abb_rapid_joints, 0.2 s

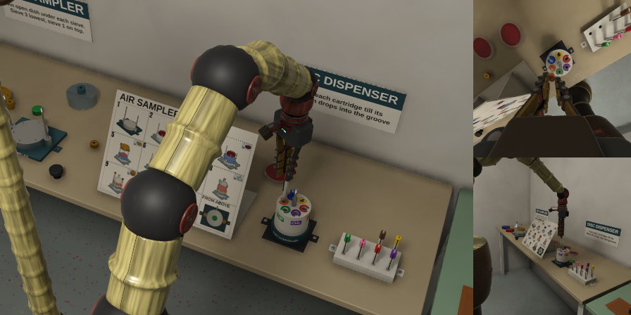R joints -17 26 24 79 0 50 26, 655 189 1002, 1 1 -100, -17 -99 -1, 13. Torso joints 263. Base. Camera -258 -481 2105, 53 49 -69, 71 -70 5
MoveAbsJ [-16.7,25.6,24.0,79.1,0.2,50.3,26.4], vmax, fine, tool0;
g_MoveTo 12.5;
Set_torso [263.3];
Set_base [0.0,0.0,0.0];

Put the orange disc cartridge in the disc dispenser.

MoveAbsJ [-16.7,26.1,24.4,79.1,0.2,49.5,26.4], vmax, fine, tool0;
g_MoveTo 3.1;
